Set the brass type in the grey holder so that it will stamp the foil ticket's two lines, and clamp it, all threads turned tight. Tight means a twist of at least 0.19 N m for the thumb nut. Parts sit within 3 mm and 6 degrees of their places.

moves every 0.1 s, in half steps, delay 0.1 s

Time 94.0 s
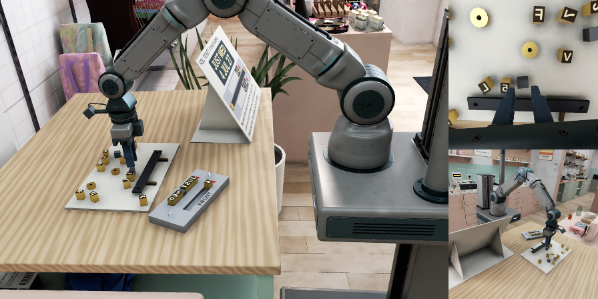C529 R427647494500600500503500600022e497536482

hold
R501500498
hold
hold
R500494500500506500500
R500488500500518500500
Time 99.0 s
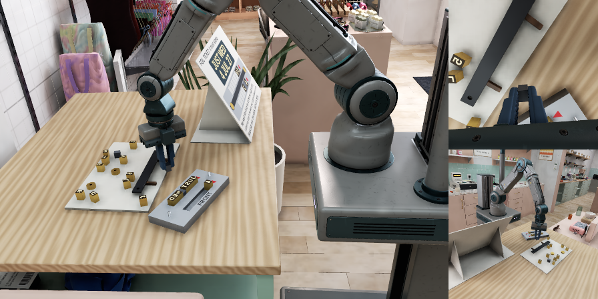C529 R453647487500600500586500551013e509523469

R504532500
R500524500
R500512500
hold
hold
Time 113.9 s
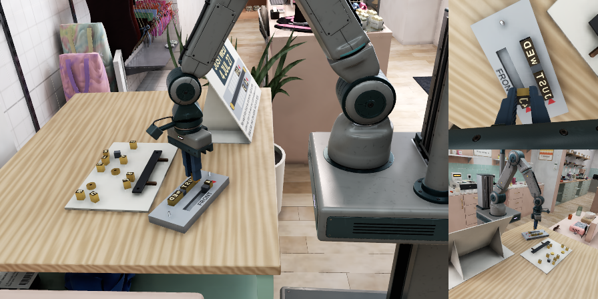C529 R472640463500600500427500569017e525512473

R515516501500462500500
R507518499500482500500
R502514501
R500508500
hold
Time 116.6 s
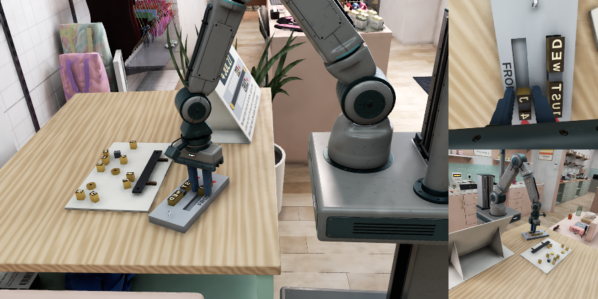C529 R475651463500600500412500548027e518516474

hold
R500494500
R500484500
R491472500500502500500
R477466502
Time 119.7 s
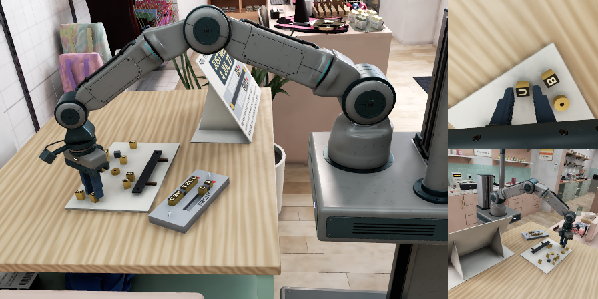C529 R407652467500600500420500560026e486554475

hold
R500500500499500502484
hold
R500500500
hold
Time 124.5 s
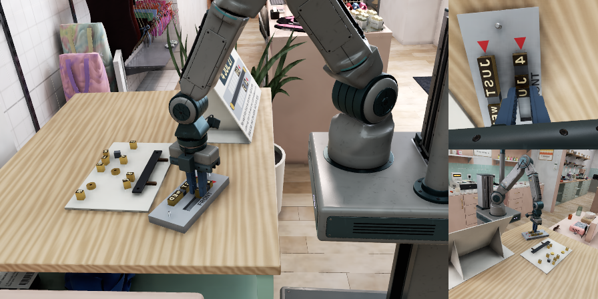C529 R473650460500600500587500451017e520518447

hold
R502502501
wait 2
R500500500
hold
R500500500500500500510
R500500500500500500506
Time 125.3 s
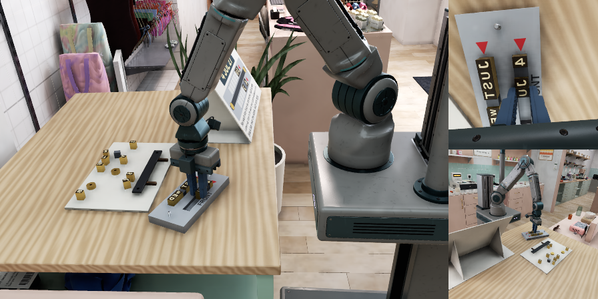C529 R473651460500600500587500451017e519518447

hold
hold
R500494500
R499484502
R492472503500496500500
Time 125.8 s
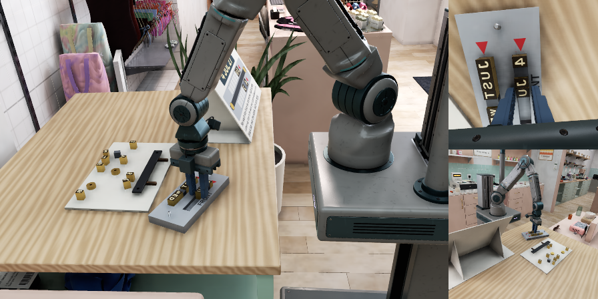C529 R473651460500600500587500451023e520518447

R481466509500486500500
R457470515500474500500
R433482524500464500500
R412494532500456500500
R399498536500450500500
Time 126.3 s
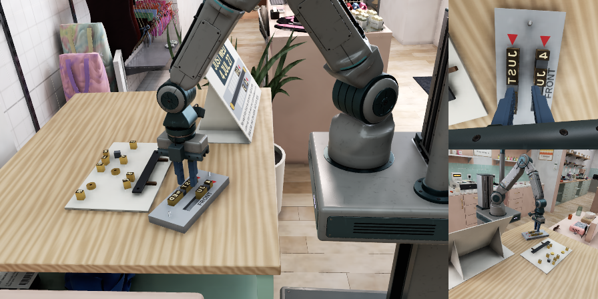C529 R465644463500600500595500467023e519517450

R393498540499448502500
R393500540499448502500
R398500538499450502500
R407502534500452500500
R426506527502460501500
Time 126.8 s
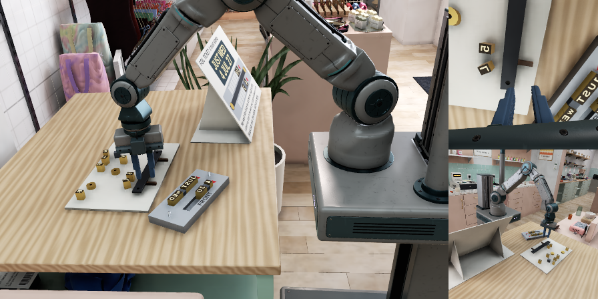C529 R437644474500600500599500514023e503529459

R449512518501472503500
R472514509499482502500
R489514504
R496510503
R500506500
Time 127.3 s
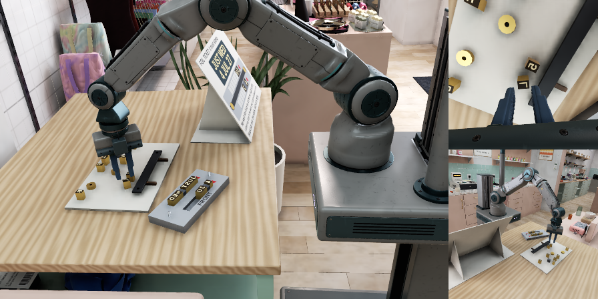C529 R425647478500600500593500537023e496537464

hold
hold
hold
R500504500
R499510502
R499516502
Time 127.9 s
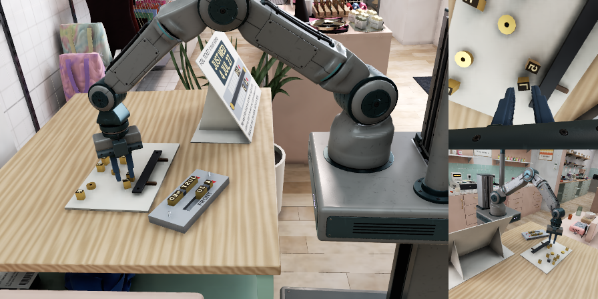C529 R425648478500600500593500537023e495538464

R500520500
R502518501
R502514501
hold
hold
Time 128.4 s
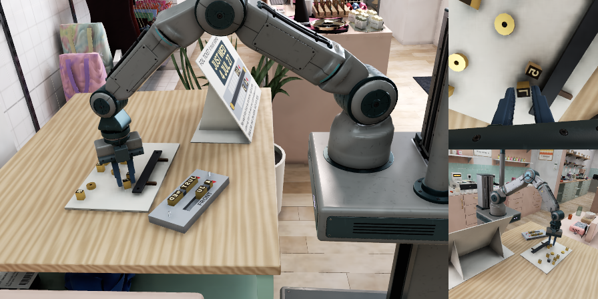C529 R425652478500600500593500537023e494540464

R500500500500500500487
hold
hold
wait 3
R500488500
R500474500
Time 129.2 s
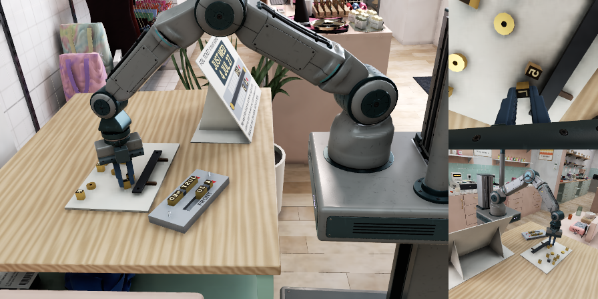C529 R425652478500600500593500537017e494540464

R505456498500502500500
R514448493500508500500
R536452484500522500500
R561464473500536500500
R588480459500548500500
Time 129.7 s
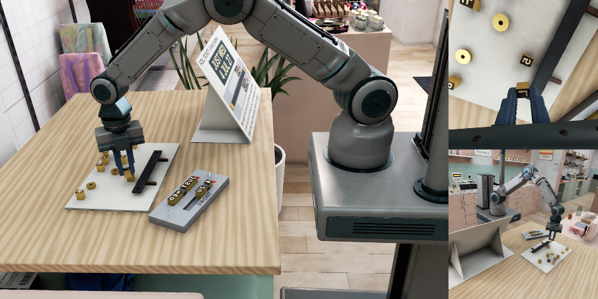C529 R428642477500600500596500529017e499533462

R609494452501556498500
R620500446501558498500
R620500446499558497500
R609502452498556499500
R590506458501550498500
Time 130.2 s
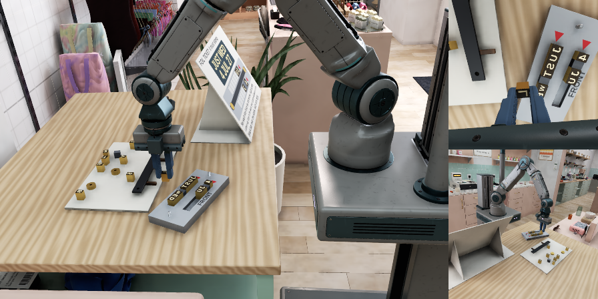C529 R456640464500600500598500480017e517518451

R562512472501538498500
R537516482500524500500
R516518494498512499500
R505514498
R500508500
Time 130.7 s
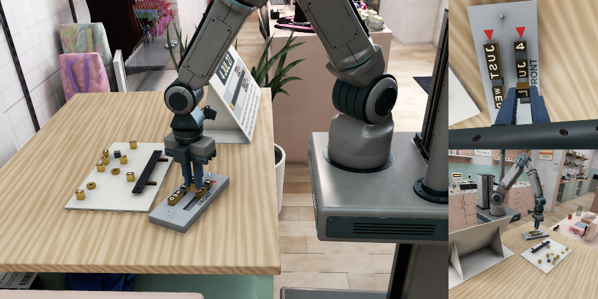C529 R471643457500600500587500451017e525515447

hold
R500500500
hold
hold
R500502500
R500506500
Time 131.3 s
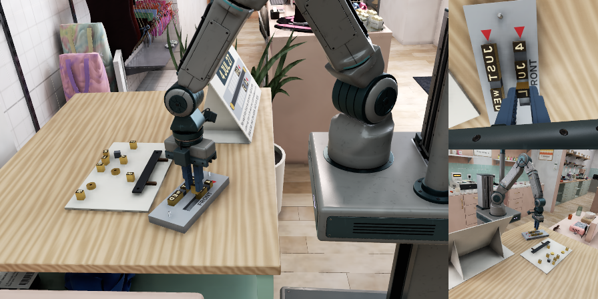C529 R471644457500600500587500451017e524515447

R500508500
R500510500
R500510500
R500512500
R502512501
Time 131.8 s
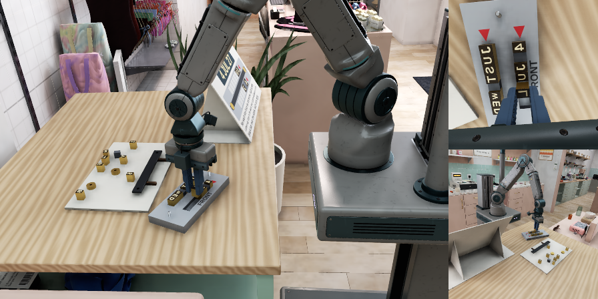C529 R471647457500600500587500451017e522516446

R501512503
R499510502
R498510499
R500510500
R502510501
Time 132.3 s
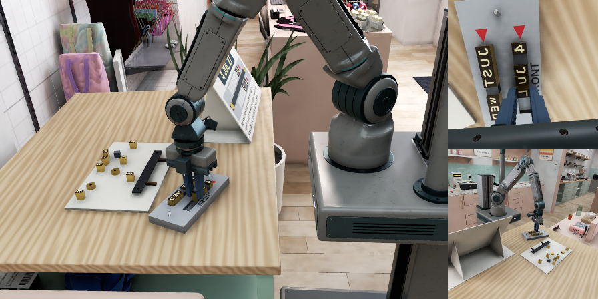C529 R471650457500600500587500451017e520518446

hold
R502504501
hold
hold
R500500500500500500510
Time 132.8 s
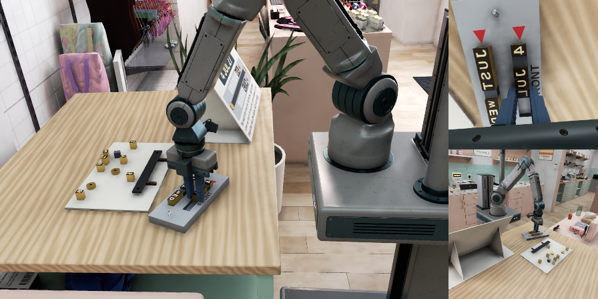C529 R472651457500600500587500451017e519519446

R500500500500500500508
hold
hold
hold
R500490500
R498478504
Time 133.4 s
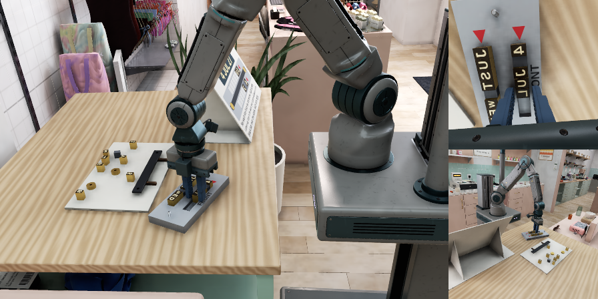C529 R472651457500600500587500451025e519519446

R490468513500496500500
R477466525500492500500
R455476545500486500500
R434488564500480500500
R420496582500476500500
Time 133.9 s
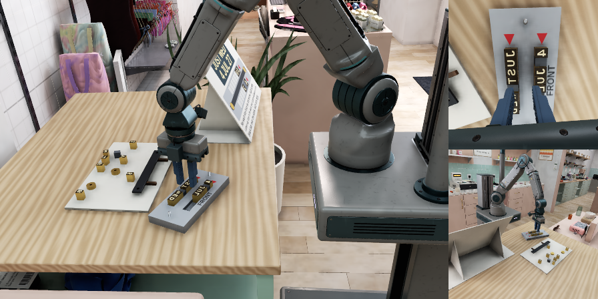C529 R465644464500600500591500458025e520517449

R411498591502476501500
R407500595502476501500
R405500594500476500500
R405500594500476500500
R406498597501476503500
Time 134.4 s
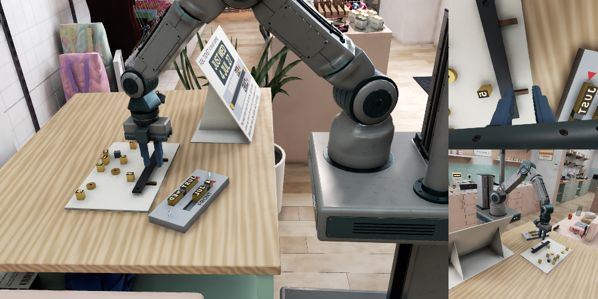C529 R441644489501600500598499480025e505527462

R407500595501476503500
R407500594499476502500
R414500585500476500500
R425502575500478500500
R446508554501482503500
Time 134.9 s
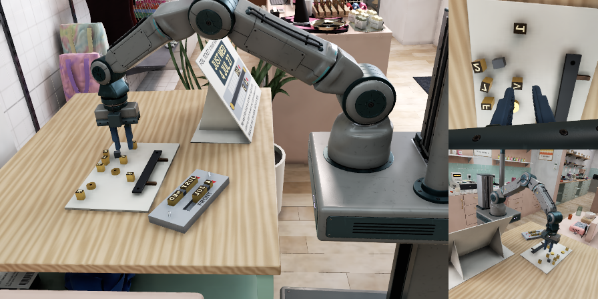C529 R417644513501600500600499502025e490545479

R465514537501488503500
R482514516
R491514505
hold
hold
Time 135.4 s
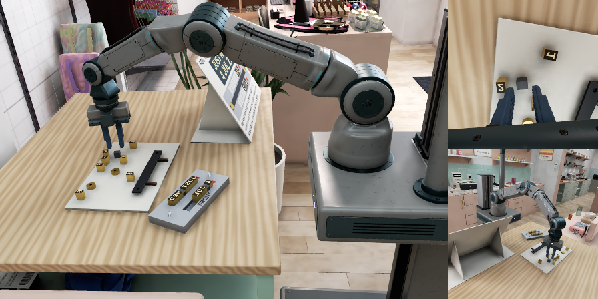C529 R410647520500600500600500509025e485557486

hold
hold
R498506499
R498512499
R498520499
R500522500
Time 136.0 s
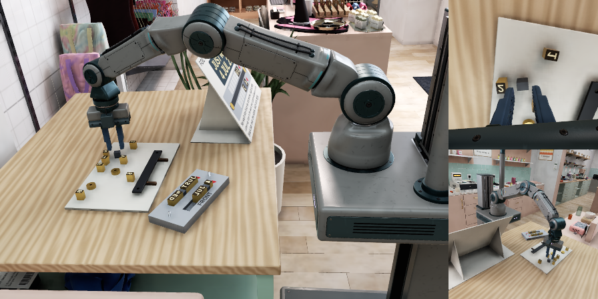C529 R410648520500600500600500509025e485558486

R502520501
R500516500
R500508500
hold
R500500500500498500485
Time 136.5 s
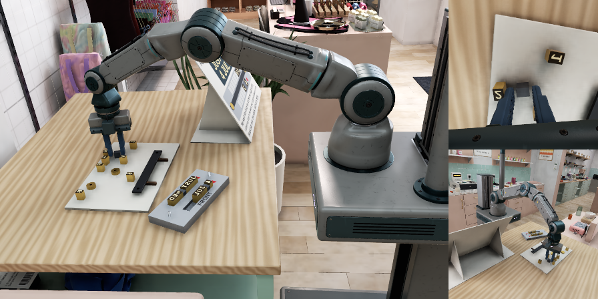C529 R410653520500600500600500509025e484560487

hold
R500502500500500500500
hold
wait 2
R500488500
R503474499
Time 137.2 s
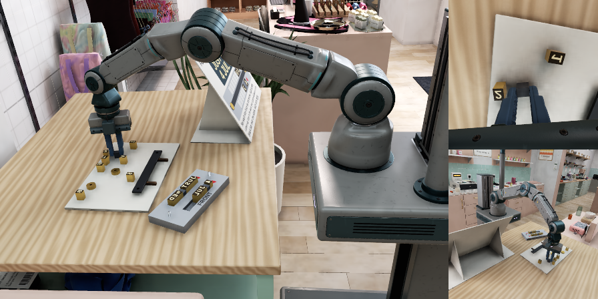C529 R410653520500600500600500510017e484560487

R504456495500502500500
R511446490500504500500
R526452473500508500500
R542462453500514500500
R561480431500518500500
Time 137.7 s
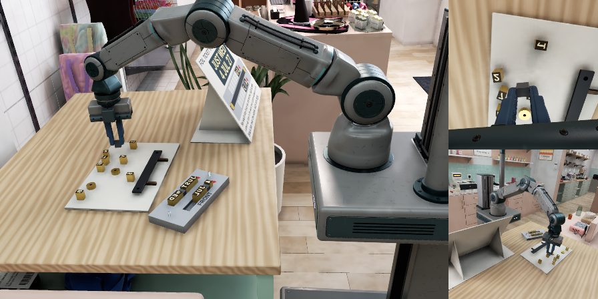C529 R414642516500600500600500505017e488551484

R576492419499522497500
R584498411499524497500
R585500408500524500500
R586500406500522500500
R586500406499522497500
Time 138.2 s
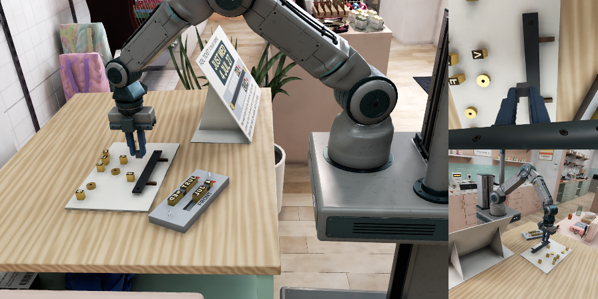C529 R434640493499600500599501484017e500532468

R586500406499524497500
R585500408501524498500
R585500408500522500500
R585500409498522499500
R576502419498522499500
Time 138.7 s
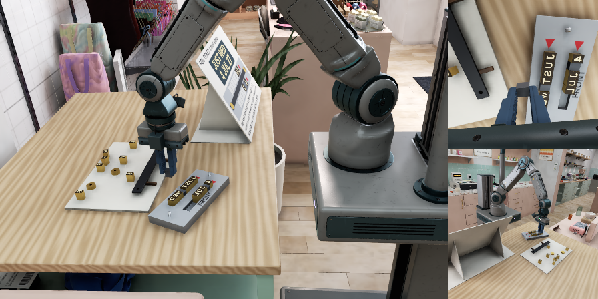C529 R457640468499600500593501464017e516519454

R564504430501520498500
R544512452501514498500
R526518473500508500500
R510518489498504499500
R504514495
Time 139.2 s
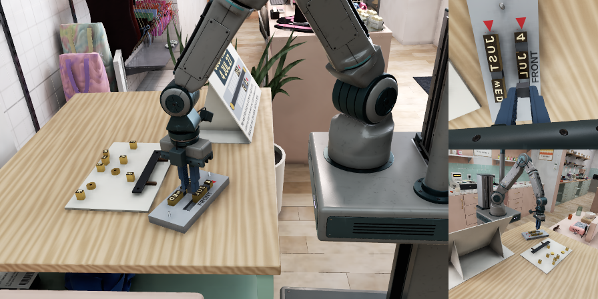C529 R470643454500600500588500452017e525515446

R500508500
hold
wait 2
R500500500
R498504499
R498508499
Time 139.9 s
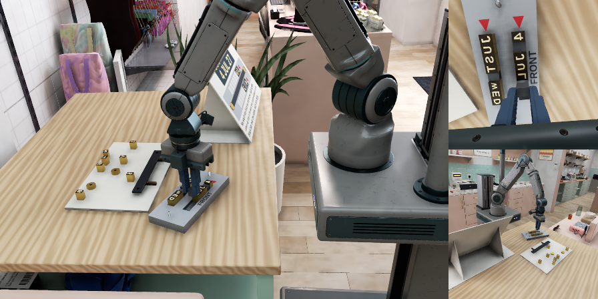C529 R470644454500600500587500452017e523516446

R500510500
R502510501
R502510501
R500512500
R500512500
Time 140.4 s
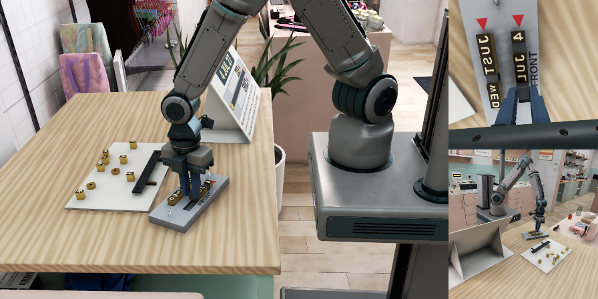C529 R470647454500600500587500452017e521517445

R500510500
R500510500
R500512500
R502510501
R501508503
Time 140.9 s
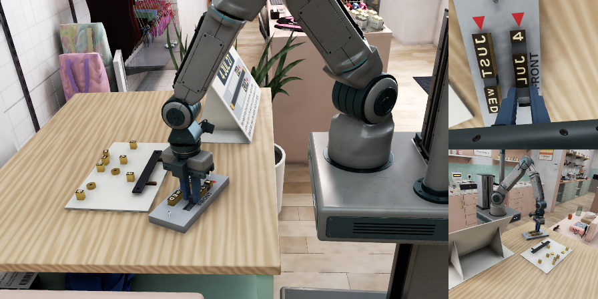C529 R470650454500600500587500452017e519519445

R502504501
R500502500
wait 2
R502500501500500500510
R502500501500500500508
hold
R500500500
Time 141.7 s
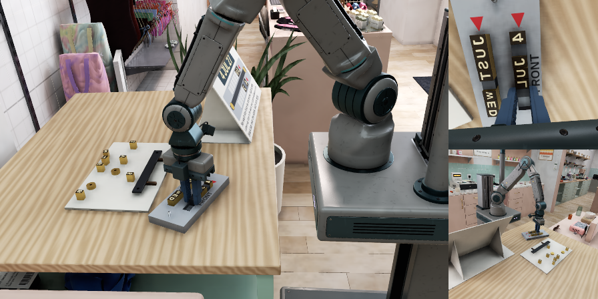C529 R470651454500600500587500452017e518519445

hold
hold
R500498500
R500488500
R498476504500498500500
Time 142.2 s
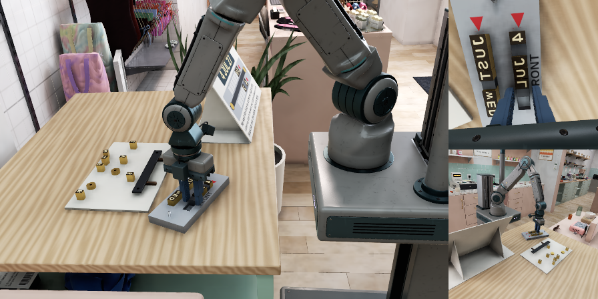C529 R470651454500600500587500452025e518519445

R490468513500486500500
R476466524500474500500
R455476543502456501500
R438486561502438501500
R422496576500430500500
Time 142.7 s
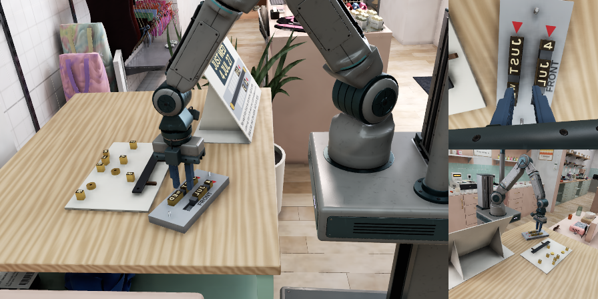C529 R463644461500600500597500475025e520517449

R414498584500426500500
R413500587500426500500
R414500585499426502500
R413500587499426502500
R413500587499424502500
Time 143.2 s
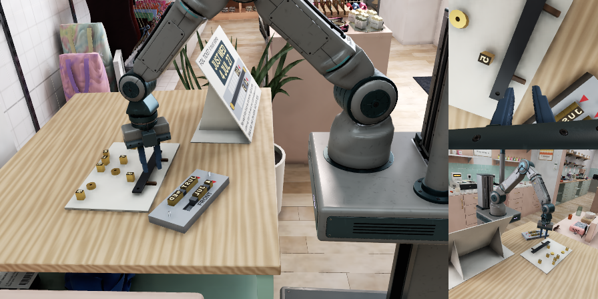C529 R440644483500600500591500541025e506525466

R411500586502424501500
R411500586502426501500
R414500585499426502500
R415500586499426502500
R421500580501428503500
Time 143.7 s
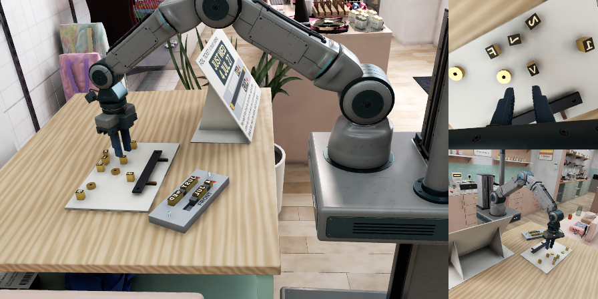C529 R417644506501600499543500590025e494542485

R429502566501432503500
R448508549501448503500
R467516533502466501500
R482516514502482501500
R492514503499492502500
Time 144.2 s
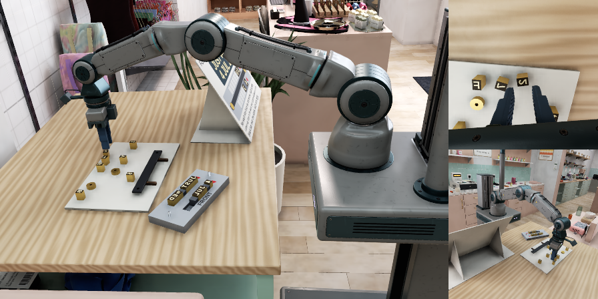C529 R403646521501600500497500600025e485564497

hold
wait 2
R500500500
hold
R500502500
R499508497
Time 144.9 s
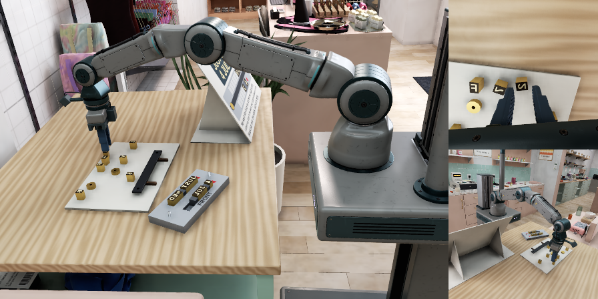C529 R403647521500600500495500600025e485566498

R499514497500498500500
R498520499
R500520500
R500516500
R500508500
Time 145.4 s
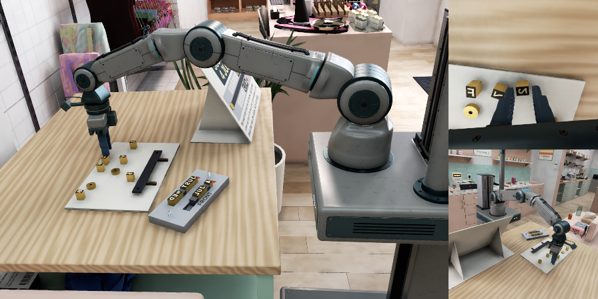C529 R402651520500600500494500600025e484568498

R500504500
hold
R500500500500500500485
R500500500
hold
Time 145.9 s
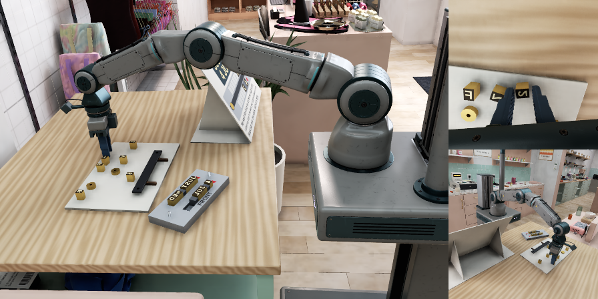C529 R402653520500600500494500600017e484569498

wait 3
R500488500
R500472500
R504456497500504500500
R511448490500512500500
R525452474500528500500
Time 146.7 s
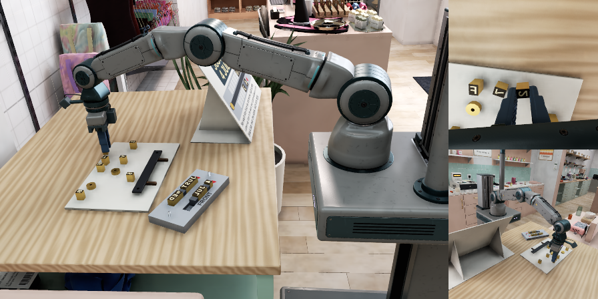C529 R403648520500600500495500600017e485566497

R540462457501544498500
R558480439501558498500
R571494425500566500500
R580498418498570499500
R582498415498572499500
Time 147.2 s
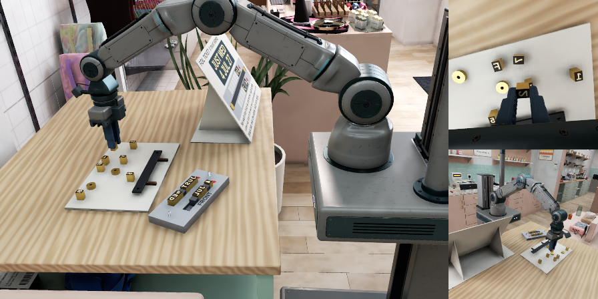C529 R415640507499600500537500593017e493544488

R582500415499572497500
R583500413499572497500
R583500413499572497500
R582500415500572500500
R582500415500570500500
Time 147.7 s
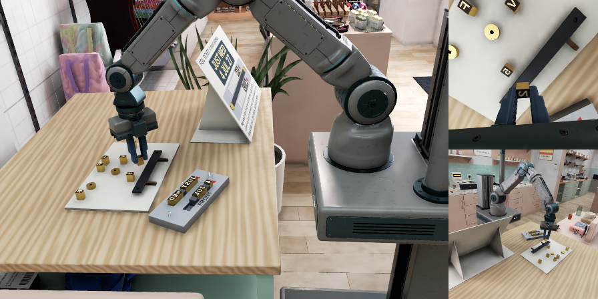C529 R436640484500600500587500550017e505527470

R582500415499570497500
R580500414499572497500
R579500416500572500500
R572500426500568500500
R560504438499562497500
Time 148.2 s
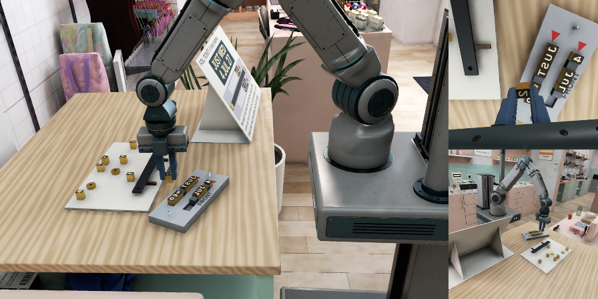C529 R458640461499600500599501486017e519517453

R540512457499546497500
R524518473500528500500
R512518488500514500500
R504514497
R500508500
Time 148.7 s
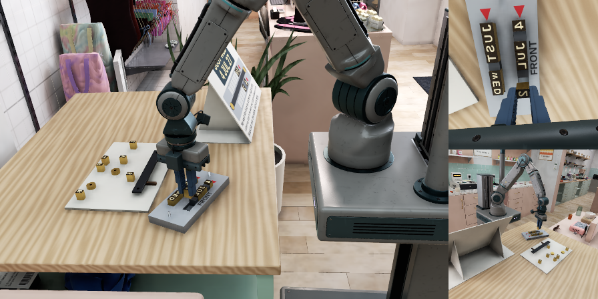C529 R468643451500600500587500451017e524516445

hold
hold
hold
R499502502
R501506503
R502508501
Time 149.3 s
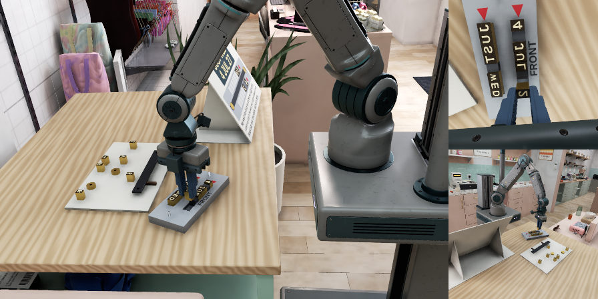C529 R468644451500600500587500451017e523516445

R500510500
R500510500
R500512500
R500512500
R500512500
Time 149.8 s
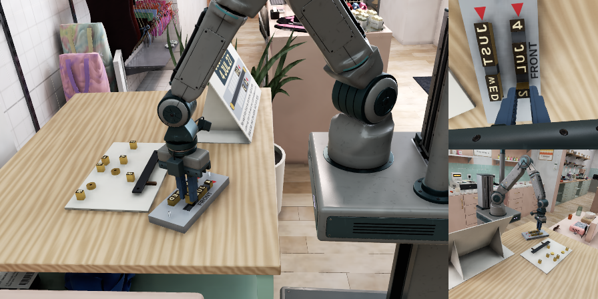C529 R468647451500600500587500451017e521518445

R500510500
R500510500
R502510501
R501508503
R501506503
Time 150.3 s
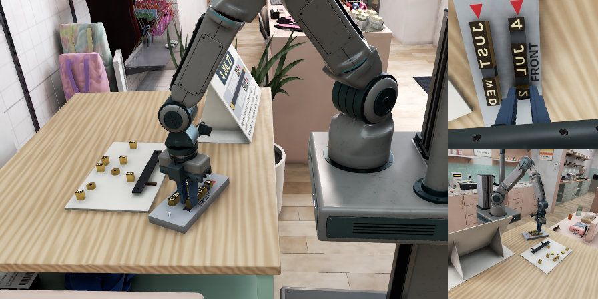C529 R468650451500600500587500451017e519519445

R500504500
hold
R500500500
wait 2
R500500500500500500510
R500500500500500500509
